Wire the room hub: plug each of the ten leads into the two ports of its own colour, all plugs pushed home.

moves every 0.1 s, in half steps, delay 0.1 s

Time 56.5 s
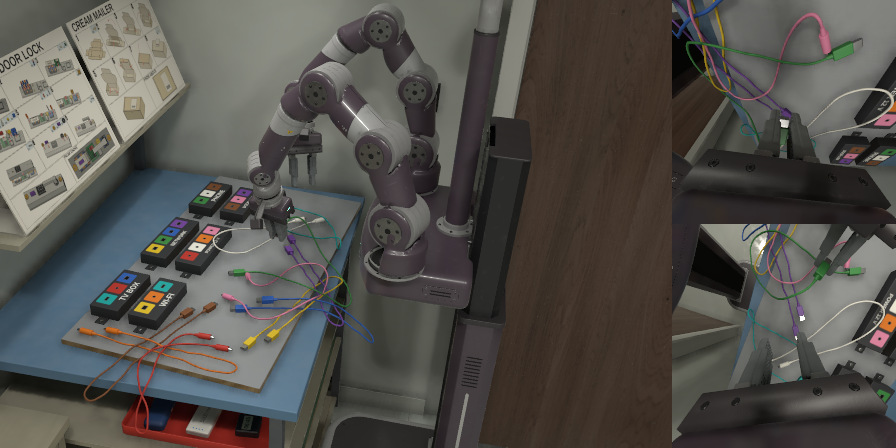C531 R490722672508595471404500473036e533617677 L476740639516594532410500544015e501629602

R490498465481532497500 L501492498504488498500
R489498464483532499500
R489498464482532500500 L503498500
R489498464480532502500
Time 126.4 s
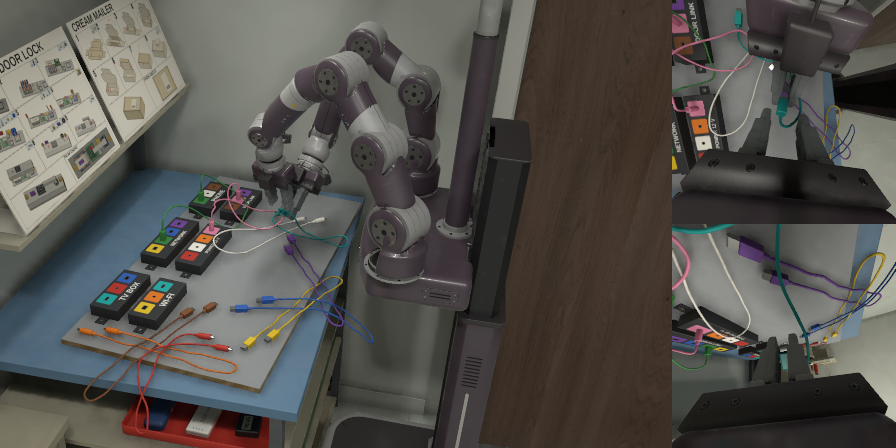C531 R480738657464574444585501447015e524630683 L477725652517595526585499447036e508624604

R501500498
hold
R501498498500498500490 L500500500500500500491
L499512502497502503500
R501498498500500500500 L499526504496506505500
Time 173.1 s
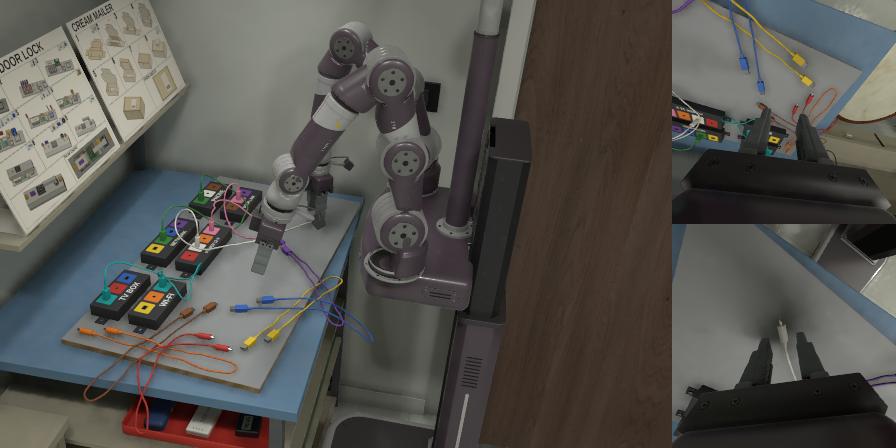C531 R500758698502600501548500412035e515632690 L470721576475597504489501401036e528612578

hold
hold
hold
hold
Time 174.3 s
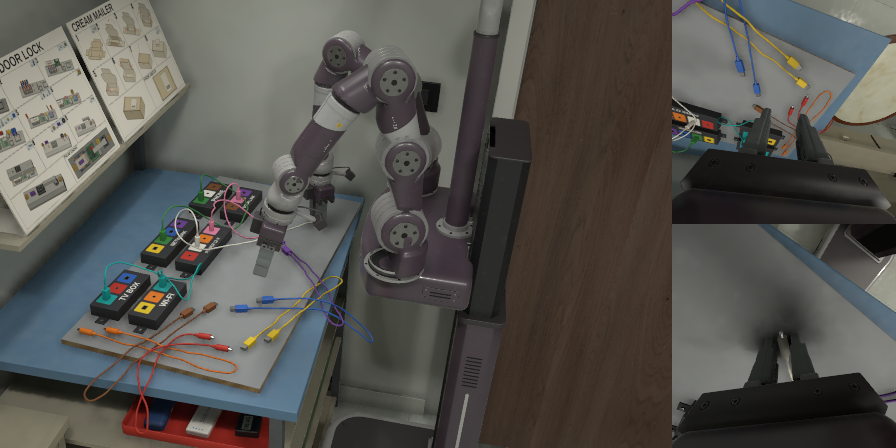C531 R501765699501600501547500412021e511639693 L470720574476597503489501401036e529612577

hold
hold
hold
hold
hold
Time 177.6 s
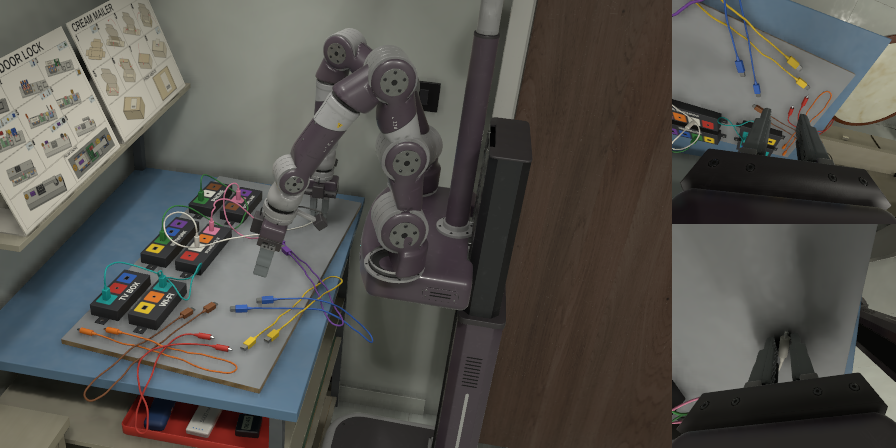C531 R502765705500600500598500483021e512639698 L470720575476597503489501401036e529612577

R501452498499500502515
R504444498
R504448498
R501468498
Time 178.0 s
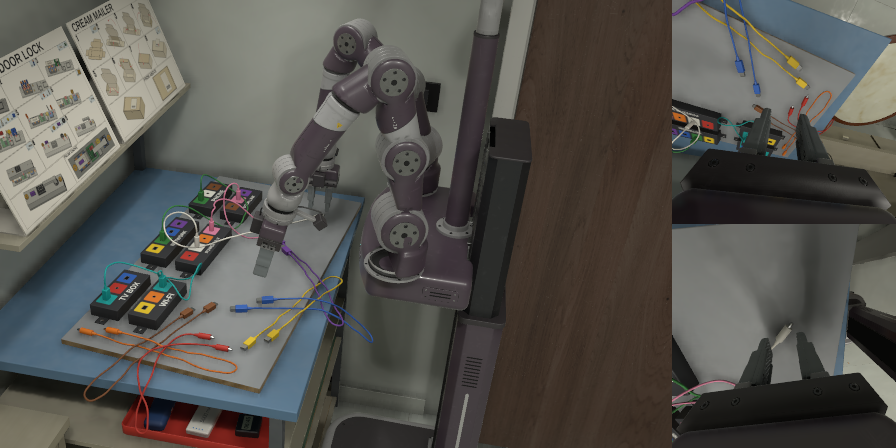C531 R502755705499600500598501483036e518632695 L470720574476597503489501401036e529612577

R501488498
hold
hold
hold
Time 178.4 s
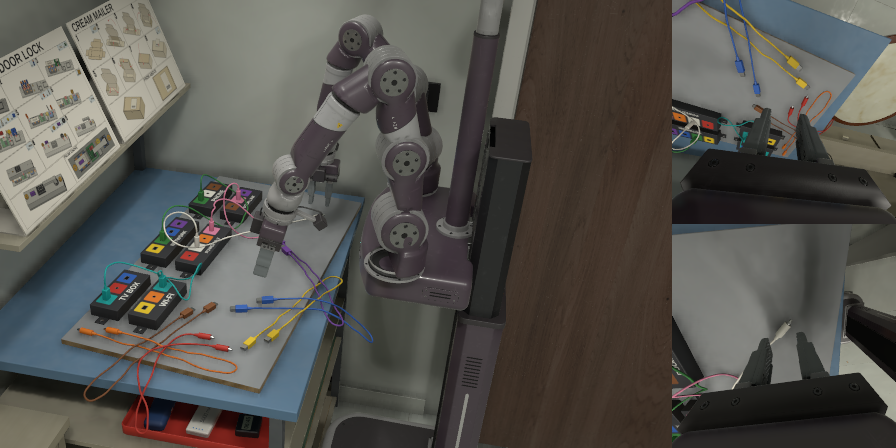C531 R502753705499600500599501483036e521628694 L470720574476597503489501401036e529612577

hold
R500504500501516498487
R500510500504532498500
R500512500504538498500
R500510500503538500500
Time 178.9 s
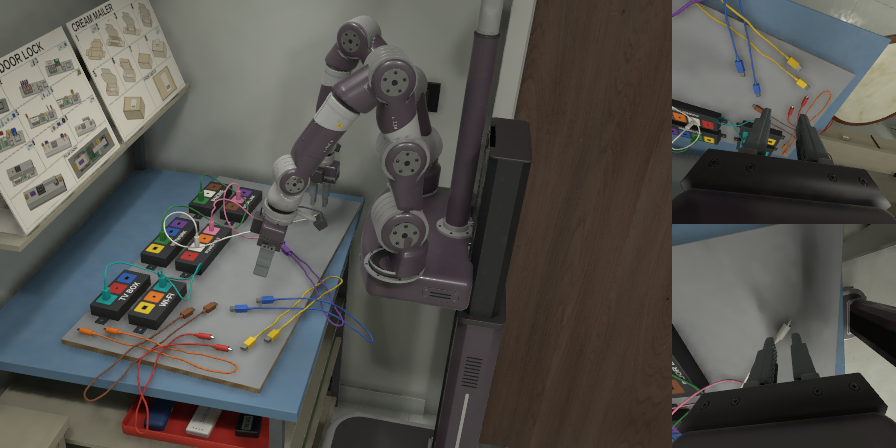C531 R501754705500600501596500471023e519630694 L470720574476597503489501401036e529612577

R502510501503536500500
R502510501504536498500
R500510500503538497500
R500510500503538497500
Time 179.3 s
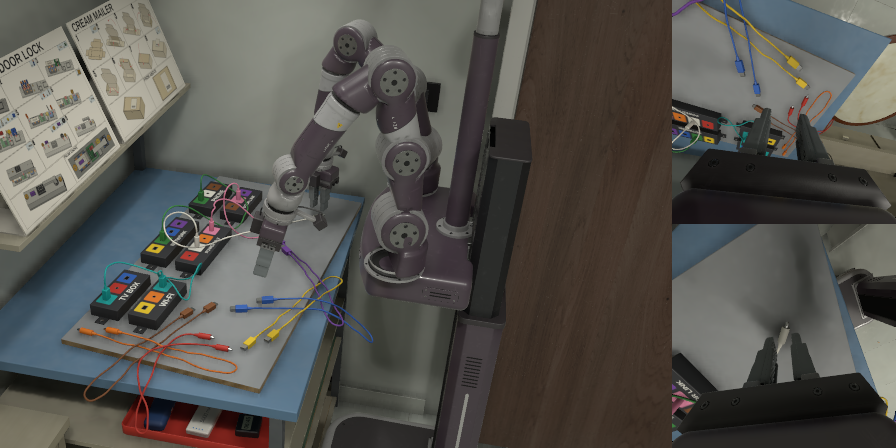C531 R501757705502600504584500445023e517632693 L470720574476597503489501401036e529612577

R501512498503538497500
R501514498503538497500
R501520498503536497500
R501526498501532498500
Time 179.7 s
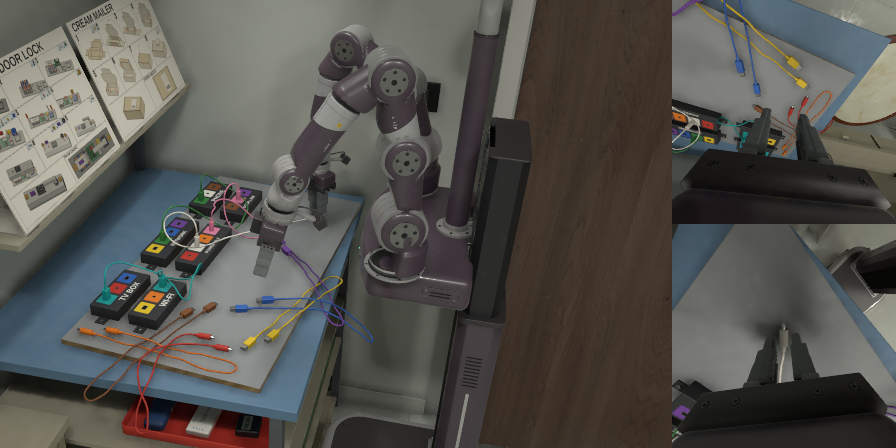C531 R501760705506600504564499423023e515635693 L470720574476597503489501401036e529612577

R501524498500520500500
R502518501500504500493
R502508501501490498500
R501500498503482497500
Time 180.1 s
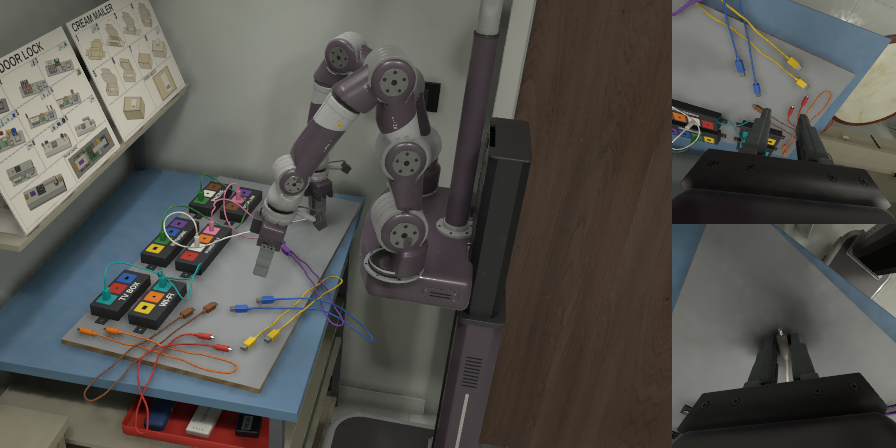C531 R501765705508600504552499415016e512640694 L470720575476597503489501401036e529612577

R501498498505474494500
R503498500505468494500
R502498501507466495500
R503498500507466495500
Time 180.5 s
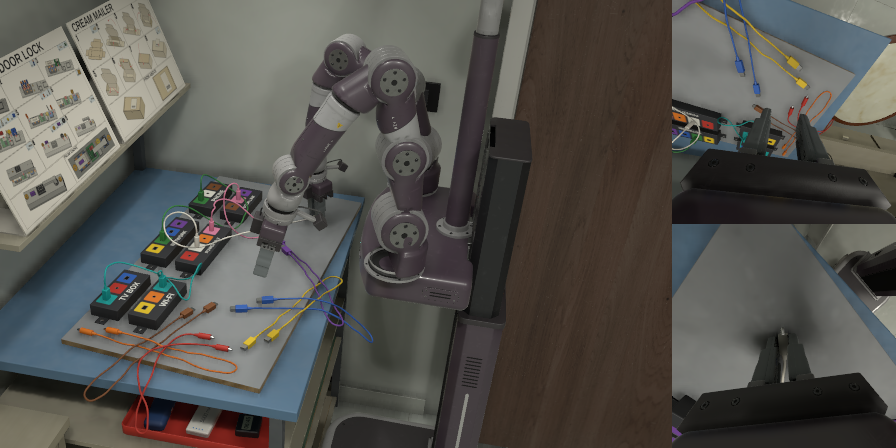C531 R501765705510599508567499426016e512640692 L470721574476597503489501401036e529612577

R503498500507466495500
R500498500507468495500
R500498500507468495500
R501498498508468496500
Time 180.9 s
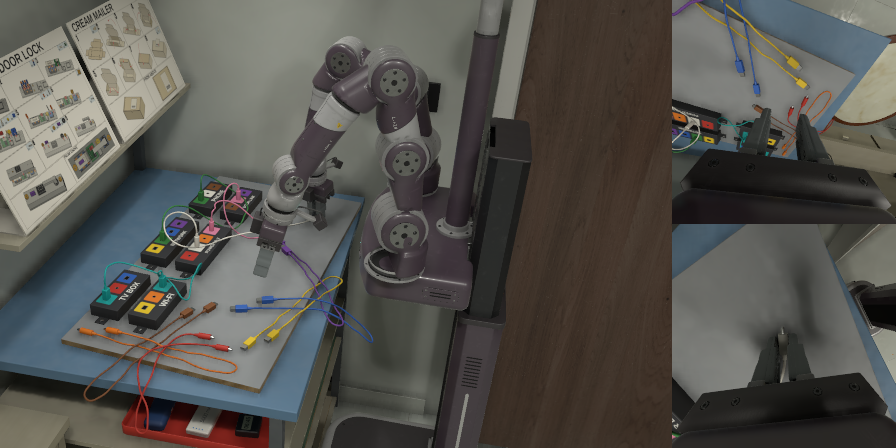C531 R501765705511598516584500446016e513641688 L470720574476597503489501401036e529612577

R503498500512472495500
R503498500519476493500
R501496498526482491500
R501496498529488491500
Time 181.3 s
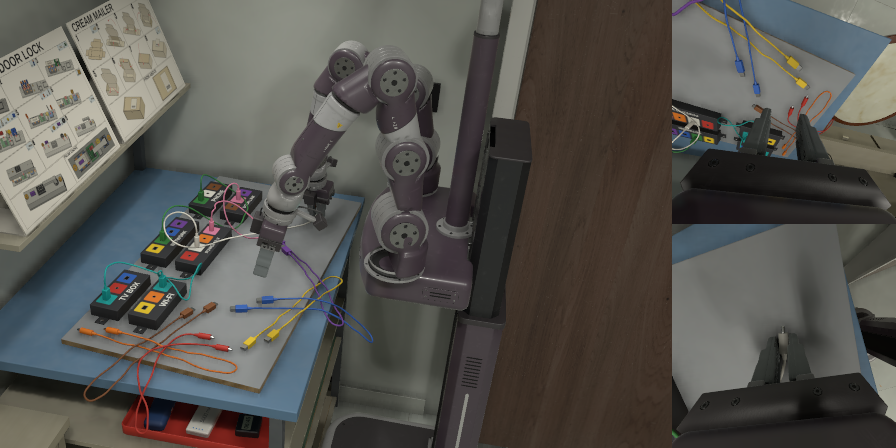C531 R501764705511595528594500465016e515643683 L470720574476597503489501401036e529612577

R500496500530490489500
R500496500532492490500
R501496498532490493500
R501498498532490493500
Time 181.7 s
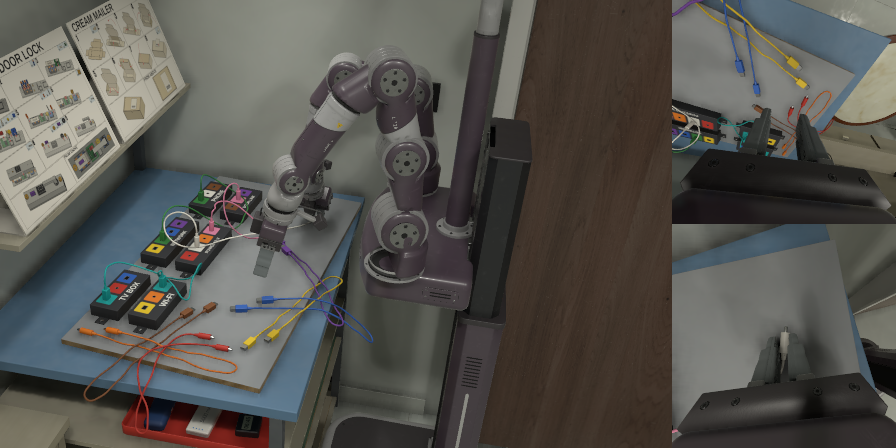C531 R501764705514585551596499474016e512648674 L470720574476597503489500401036e529612577

R502498501532490493500
R503498500531490495500
R503498500525492495500
R503498500520494496500
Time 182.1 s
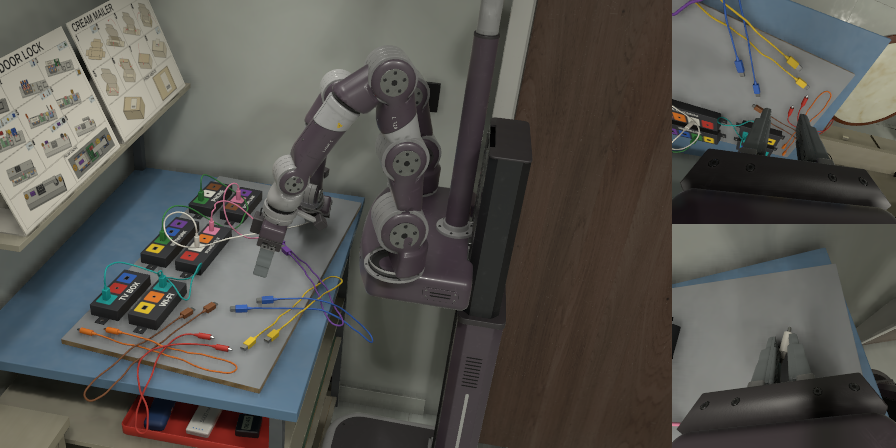C531 R501763705513569571598500482016e509655665 L470720574476597503489501401036e529612577

R502500501511496499500
R502502501
R502502501500500500500
hold
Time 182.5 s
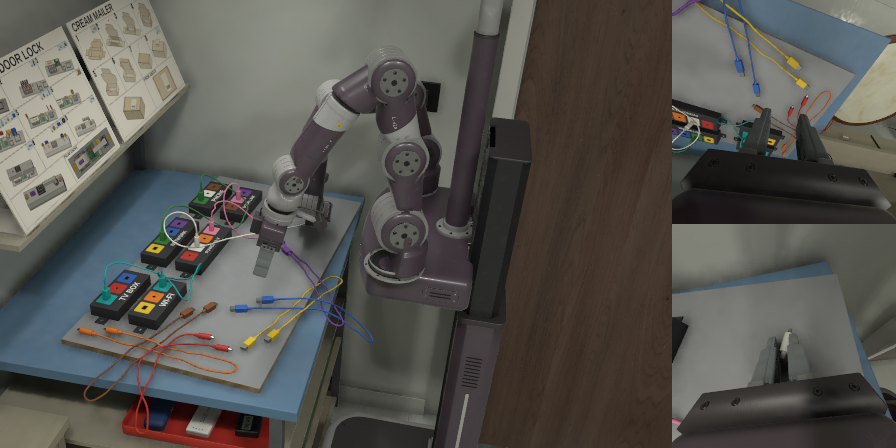C531 R501763705512561578599500485016e507659661 L470720574476597503489501401036e529612577

hold
R502502501497502500492
R503502503497502500492
R503502503499500502494
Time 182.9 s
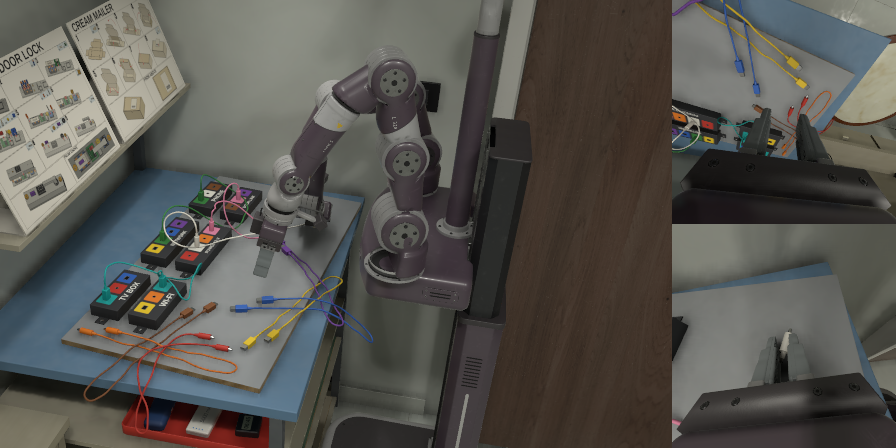C531 R501763705512561578599500485013e507659661 L470721574476597503489501401036e529612577

R503502503500500500494
R503502503498500499494
hold
hold
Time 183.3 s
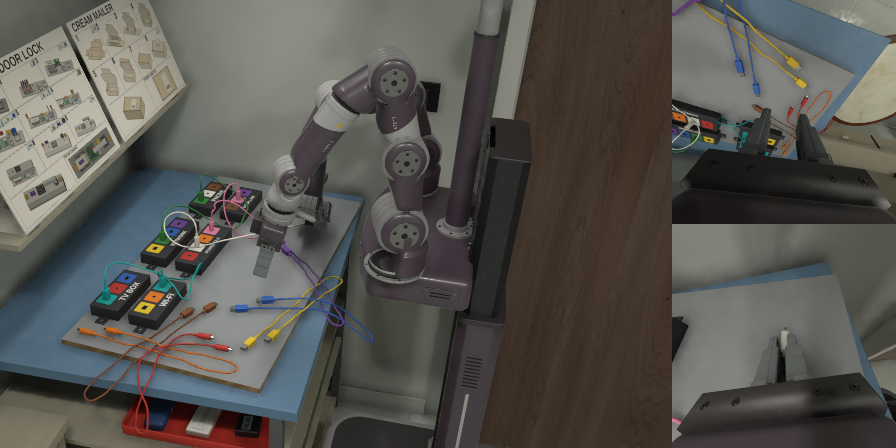C531 R501763705512561578599500485011e507659661 L470721574476597503489501401036e529612577

R503502503499500502510
R503500503499500502506
R505500507
R505500510
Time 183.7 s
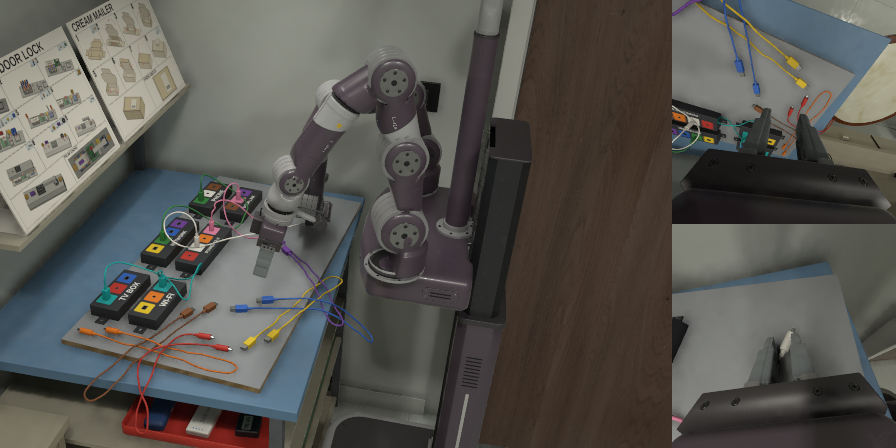C531 R501763705512561578599500485017e507659661 L470721574476597503489501401036e529612577

R504500508
R504502508
hold
hold
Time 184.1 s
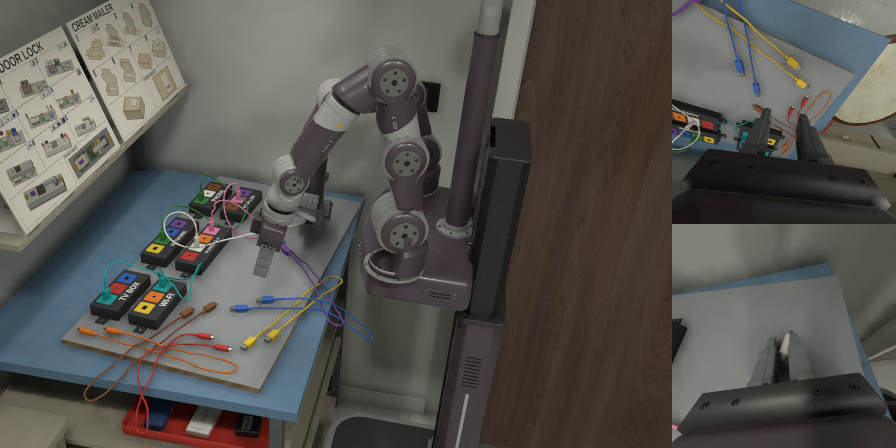C531 R501763706512561578599500485017e507659662 L470720574476597503489501401036e529612577

R502502501500500500491
R502502501500502500491
R505502504500502500494
R505502504500500500494
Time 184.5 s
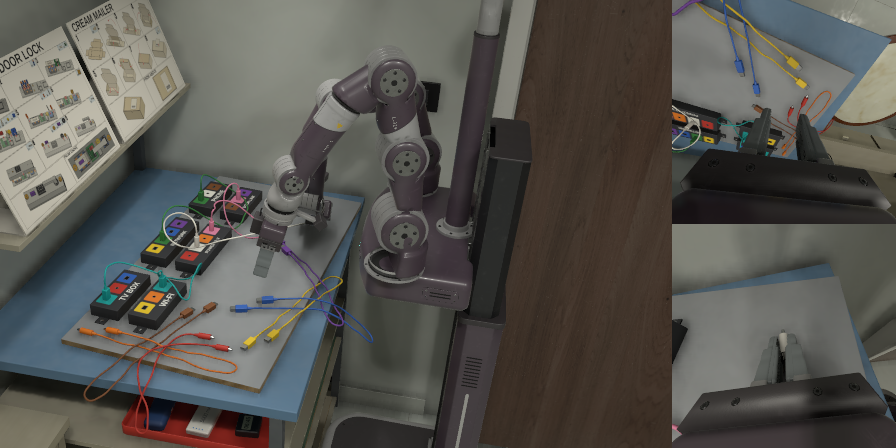C531 R501763706512561578599500485012e507659662 L470721574476597503489501401036e529612577

R503502503498500499494
hold
hold
hold
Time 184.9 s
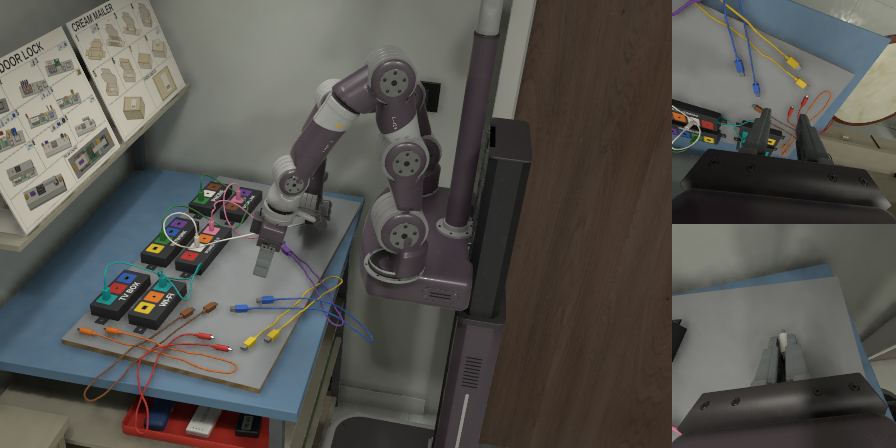C531 R501763706513561578599500484011e507659663 L470721574476597503489501401036e529612577

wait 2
R503482500499500502505
R502460491496500502500
R494442466490500502500
R485434437482500503500
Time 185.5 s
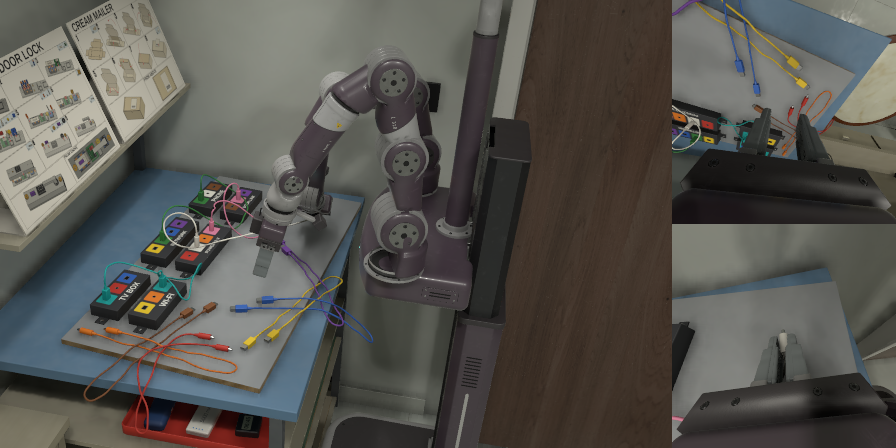C531 R501757705512563576599500485012e509655663 L470721574476597503489501401036e529612577

R478438418476500503500
R472444413473502504500
R469440419471502504500
R469430432468500504500
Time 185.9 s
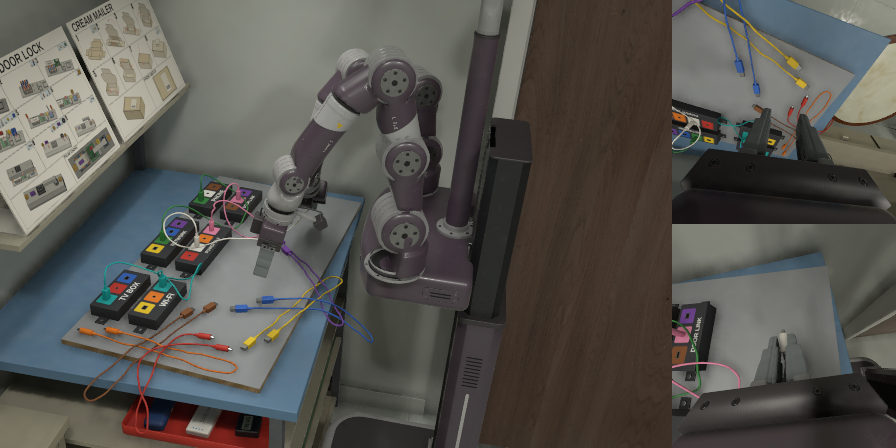C531 R495744687509576564599501485012e519639659 L470720574476597503489501401036e529612577

R468418454468500504500
R468410476468502504500e545434530 Le502500501
R465416494466508506500e535446535
R462430507466514506500e526464535
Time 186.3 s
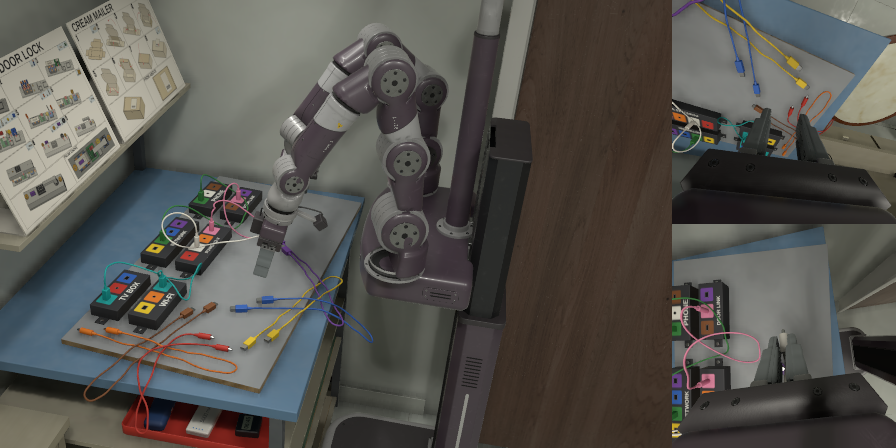C531 R488726678507590544599501483012e530625663 L470720574476597503489501401036e529612577

R460454516471520507500 Le502502501
R461478522478526507500
R464494524481528507500
R464502524482530509500
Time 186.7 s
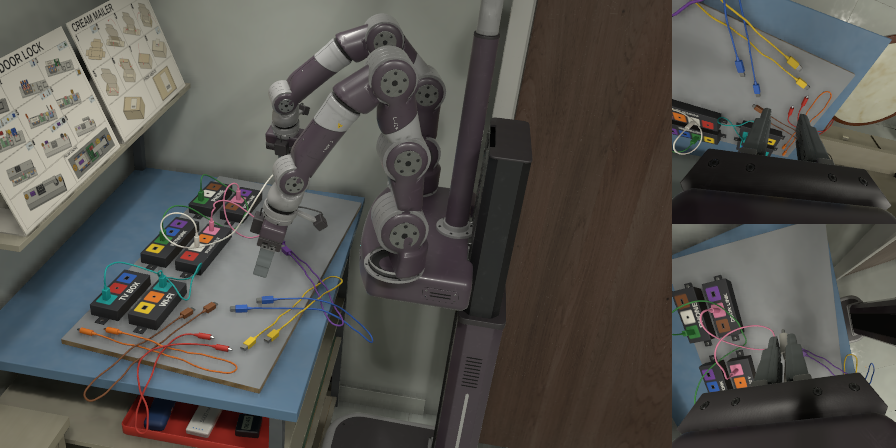C531 R479718682508597523594500467012e532621669 L470720574476597503489501401036e529612577

R464508524484530510500
R464508524484532510500
R464508524485532511500
R462508526485530511500
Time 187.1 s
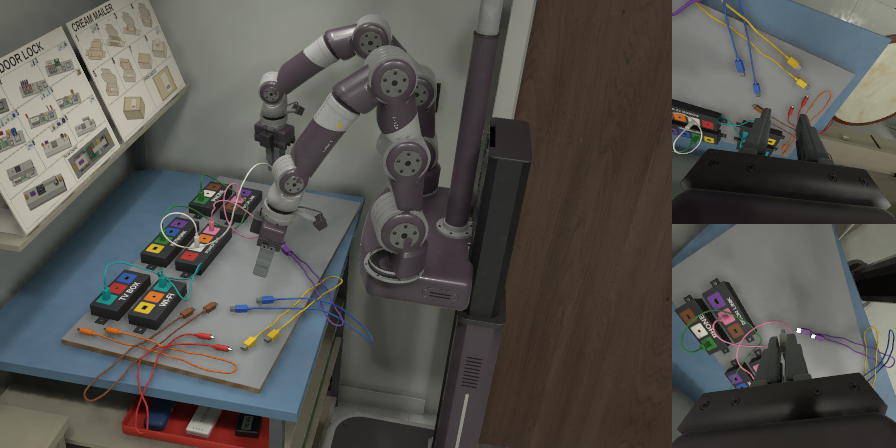C531 R471719687505600508583500445012e526623674 L470720574476597503489501401036e529612577

R462508526486530514500
R464508527487532515500
R464508527487532515500
R462506526488530514500
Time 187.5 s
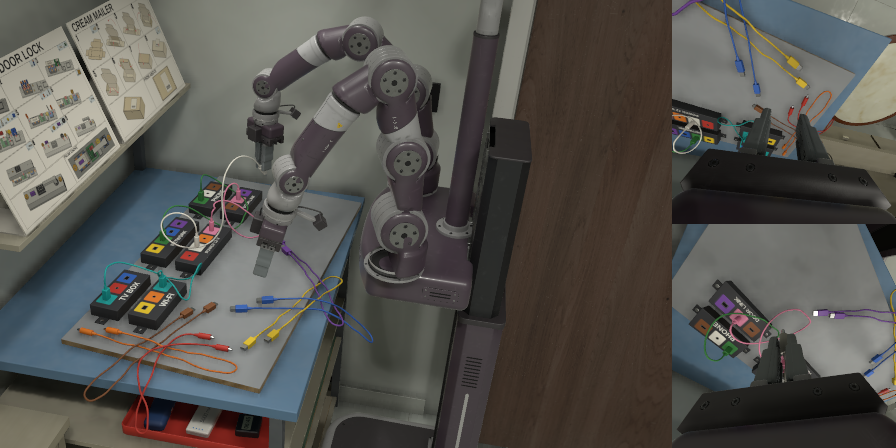C531 R462722693496600497568500426012e521626680 L470720574476597503489501401036e529612577

R462506526490530515500
R461506527490530518500
R461506527490532518500
R461506527493532518500
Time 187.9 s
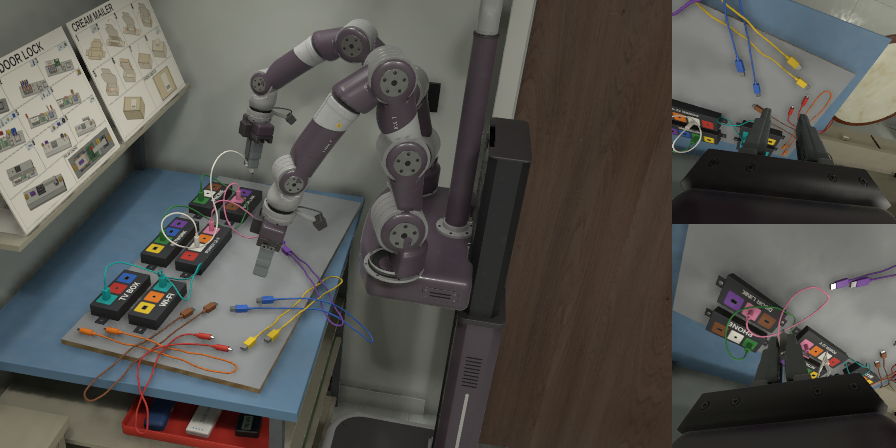C531 R452724699483598491548500413012e518629685 L470720574476597503489501401036e529612577

R461506527494532519500
R461504530494532519500
R461504530494530519500
R461504530496530520500
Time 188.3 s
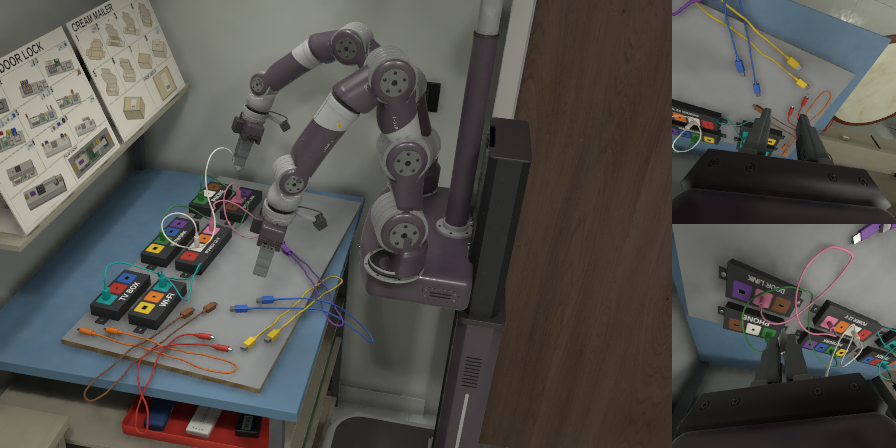C531 R443725705469595492526500403012e516632688 L470720574476597503489501401036e529612577

R461504530499532520500
R461504530499532520500
R461506530499532520500
R463506531502530520500
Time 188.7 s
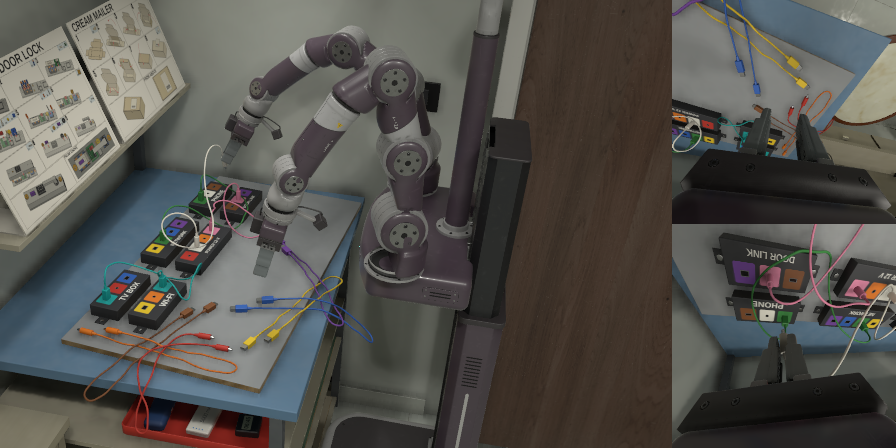C531 R434727712454589499501500400012e514635690 L470720574476597503489501401036e529612577

R462508533503530521500
R461518530503530521500
R467546527504528517500
R473566522504522514500
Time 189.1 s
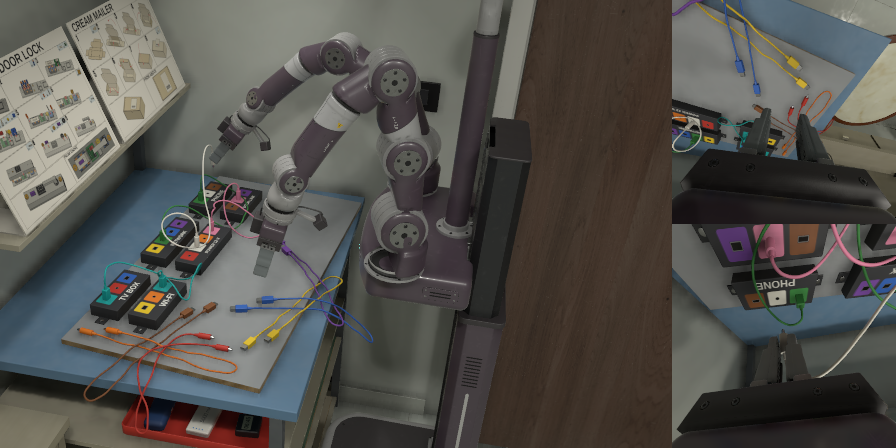C531 R425731720443581513478500402012e510639691 L470720574476597503489501401036e529612577

R485564511504512508500
R499548502
R503524497
R503506497
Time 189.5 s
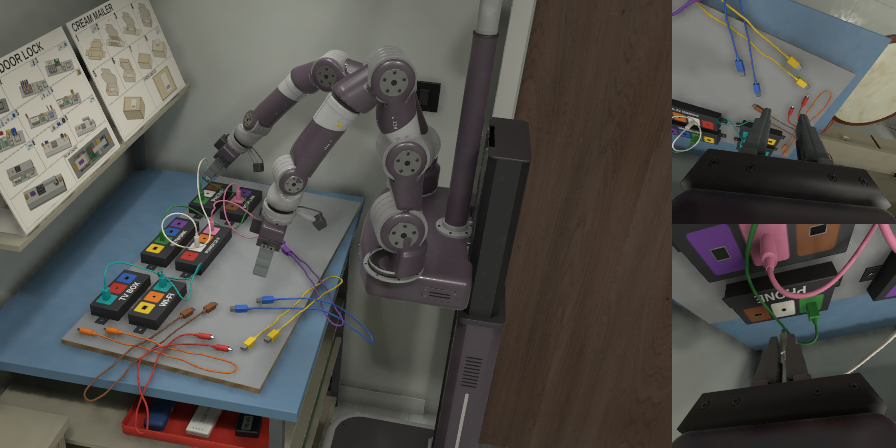C531 R423744722441579519470501404012e505651692 L470720575476597503489501401036e529612577

R503500497
hold
hold
hold
R503488500
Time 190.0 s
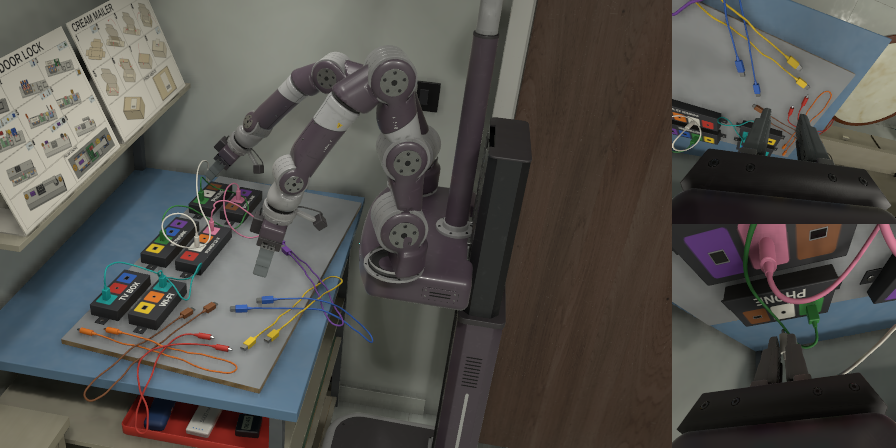C531 R423745722441579519471501404012e505652692 L470720574476597503489501401036e529612577

R503476500
R504468498
R507464495
R513468490
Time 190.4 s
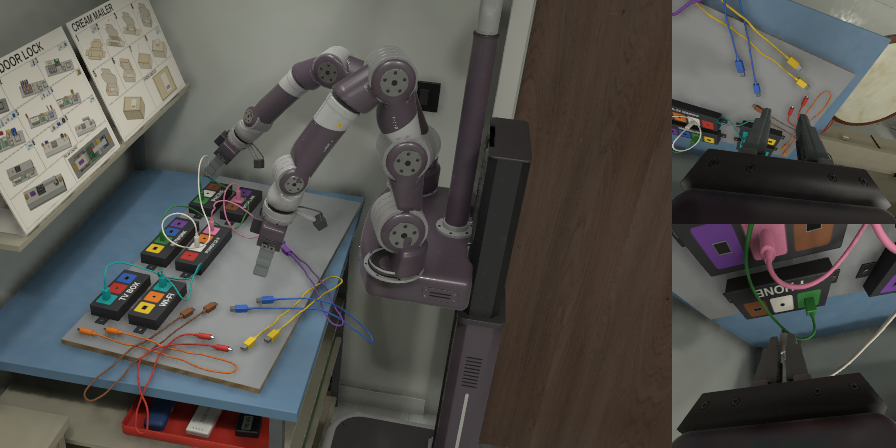C531 R423739722441579519471501404012e506648692 L470720574476597503489501401036e529612577

R520478486
R521500484
R519520487
R511530493
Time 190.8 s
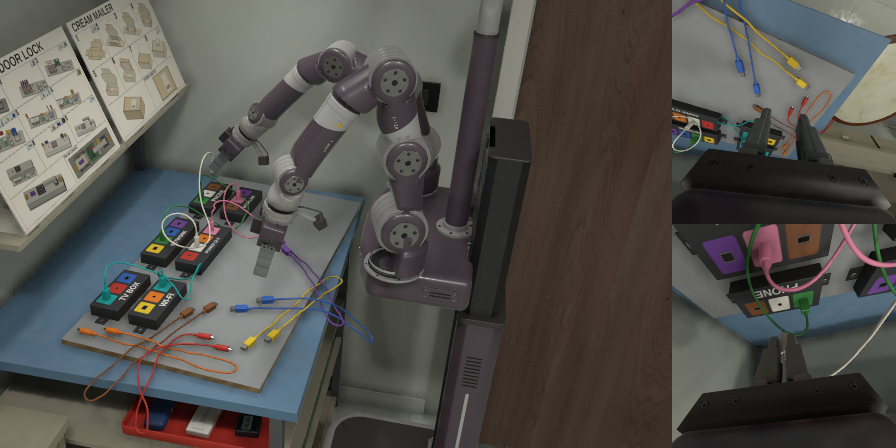C531 R427737719441579519471501404012e509644690 L470720574476597503489501401036e529612577

R504534498
R499534502
R495532503
R488526508
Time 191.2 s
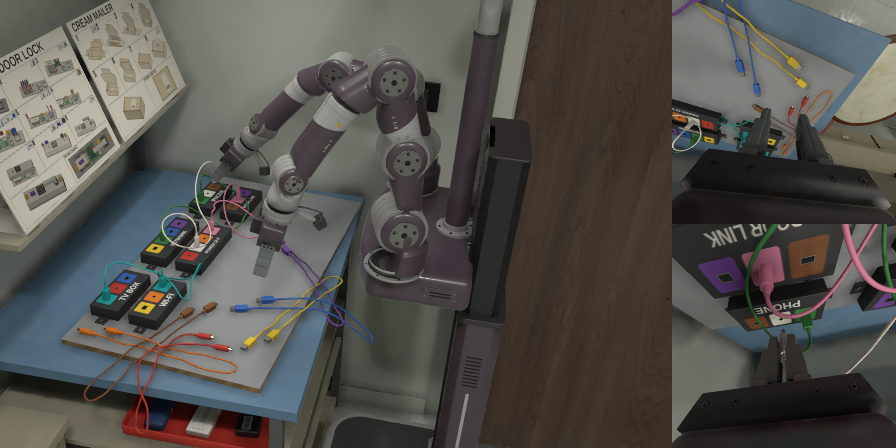C531 R427745719441579519471501404012e509651690 L470720574476597503489501401036e529612577

R481518513
R482508511
R488500508
R493496505
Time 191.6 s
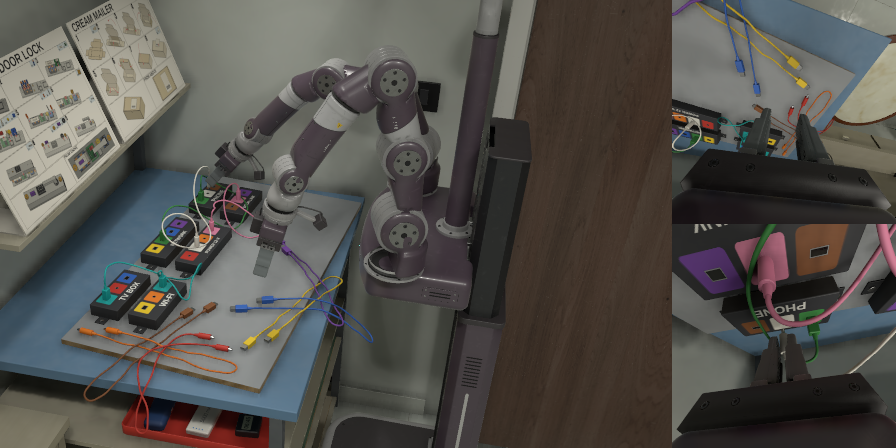C531 R423749721441579518471501404012e506656692 L470720575476597503489501401036e529612577

hold
hold
hold
hold
R498510499497500500490
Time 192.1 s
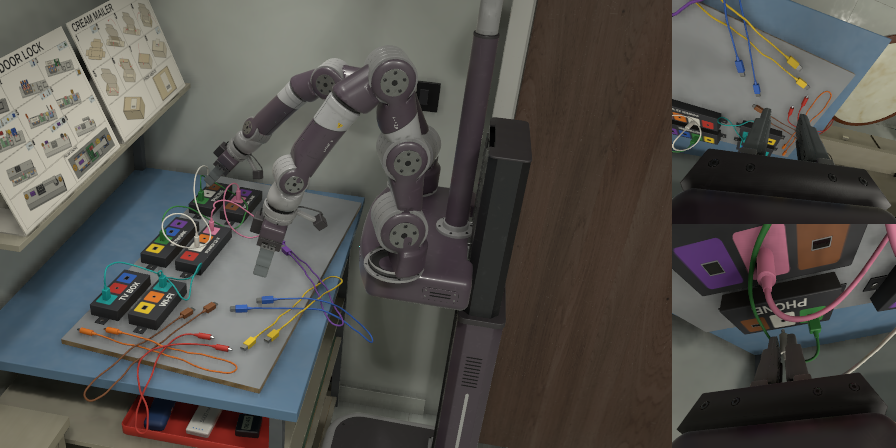C531 R422749722441579519471501404012e505656692 L470720574476597503489501401036e529612577

R497520497494500500500
R498518499
R500512500499500502500
R503506500
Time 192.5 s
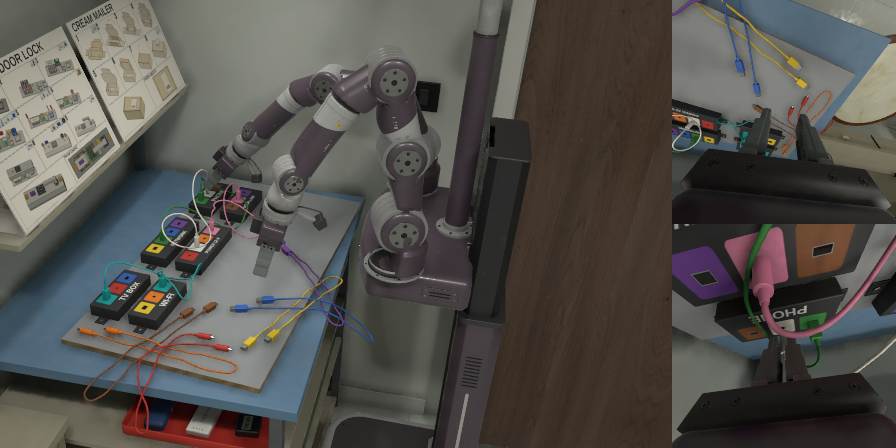C531 R422753721441579517471498404011e504660692 L470720575476597503489501401036e529612577

R503508500
R502510501
R500512500
R500514500
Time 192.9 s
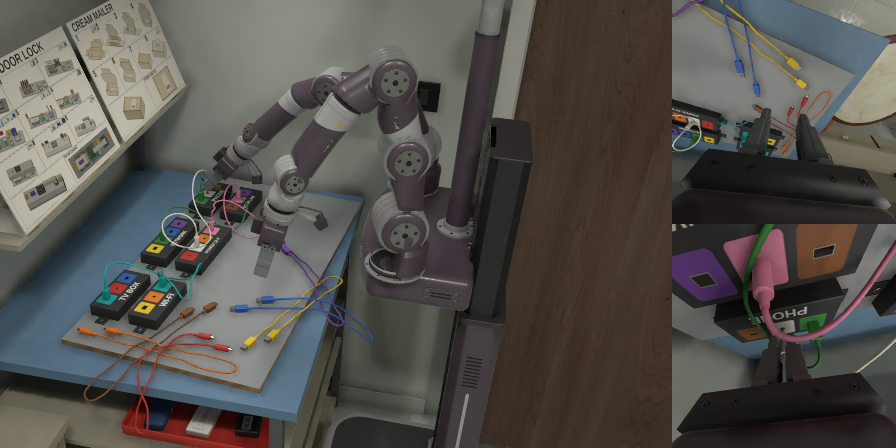C531 R422753721440578517471498404011e505662692 L470720574476597503489501401036e529612577

hold
R502514501
hold
R502512501
R504502501
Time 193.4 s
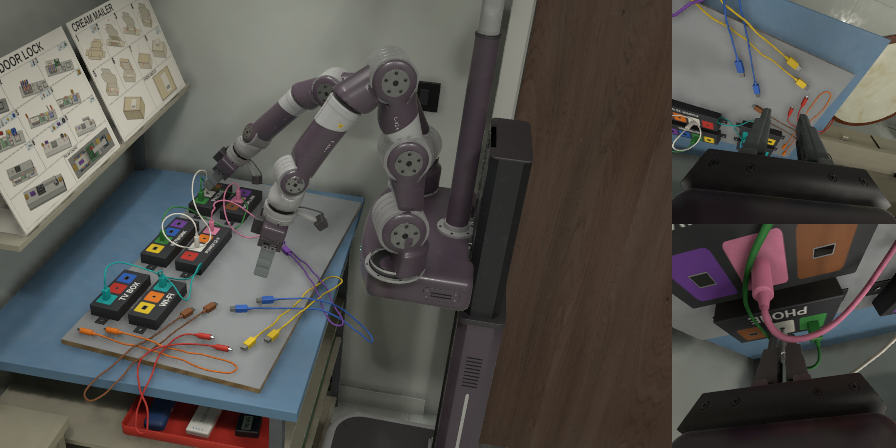C531 R421753721440578517471498404011e505662692 L471720574476597503489501401036e529612577

R504494501
R503494503
R503500503
R503504503
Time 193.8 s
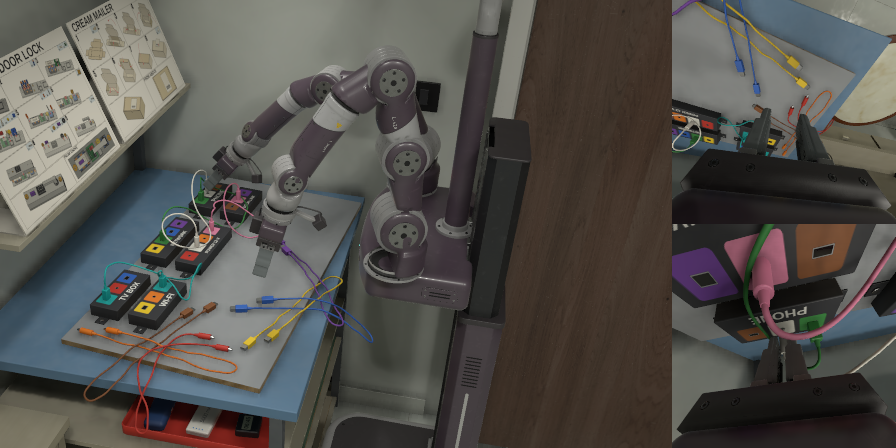C531 R422753721441579516471498404011e505661693 L470721574476597503489501401036e529612577

R503506503
R502510501
R500510503
hold
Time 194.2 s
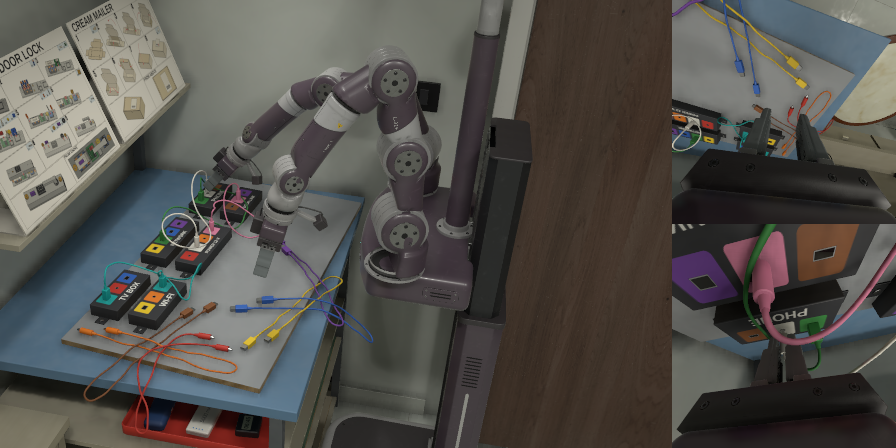C531 R422753721440579516471498404011e505662692 L470720574476597503489501401036e529612577

hold
hold
R503514503
R504520501
R507528501500500494500
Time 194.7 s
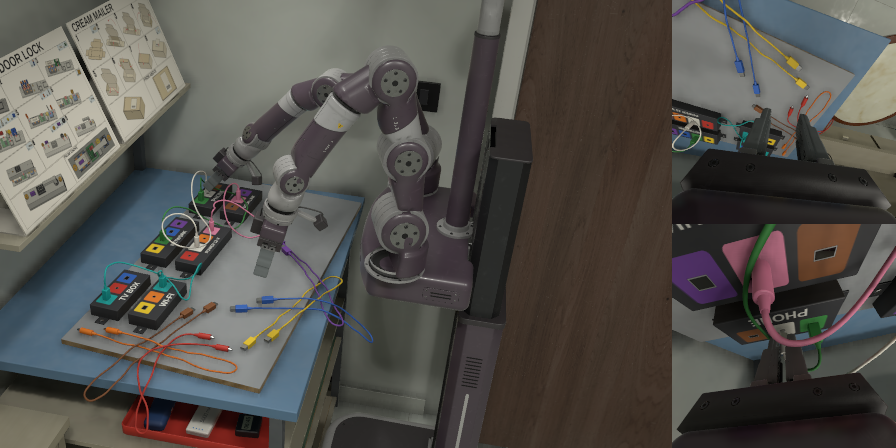C531 R421753721440578516471498404011e505663692 L470720574476597503489501401036e529612577

R511538499
R514542499496500492500
R514544499
hold
